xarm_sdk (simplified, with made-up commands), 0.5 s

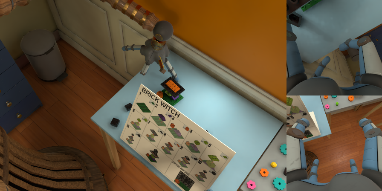R 645 -416 237, 49 9 -87, -36 -89 -29, 195, tips 0 -110 179, 109 0 179, 0 109 179, -109 0 179. L 656 355 50, -17 16 -97, -67 -74 -1, 48, tips 0 33 163, 147 0 156, 0 -34 163, -146 0 158. Base. Camera 460 -470 1198, 10 50 -86, 97 -22 -2
right.set_servo_cartesian([645.0, -416.2, 236.7, -161.3, -23.5, -29.5])
right.set_gripper_position(850)
right.move_thumb(0.0, -109.6, 178.9)
right.move_index(109.4, 0.0, 179.0)
right.move_middle(0.0, 109.4, 179.0)
right.move_ring(-109.4, 0.0, 179.0)
left.set_servo_cartesian([656.2, 354.8, 50.0, -179.5, 13.3, -41.7])
left.set_gripper_position(207)
left.move_thumb(0.0, 33.5, 163.0)
left.move_index(147.4, -0.1, 156.3)
left.move_middle(-0.2, -33.8, 163.2)
left.move_ring(-145.6, 0.0, 157.6)
base.move(0.0, 0.0, 0.0)

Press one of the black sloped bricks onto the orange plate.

right.set_servo_cartesian([645.2, -416.3, 236.7, -161.3, -23.4, -29.5])
left.set_servo_cartesian([577.2, 394.8, 49.6, -179.8, 14.0, -41.7])
left.set_gripper_position(208)
left.move_thumb(0.0, 34.2, 163.1)
left.move_index(142.1, -0.1, 160.0)
left.move_middle(-0.2, -33.9, 163.1)
left.move_ring(-145.7, 0.0, 157.5)
base.move(0.0, -0.1, 0.0)
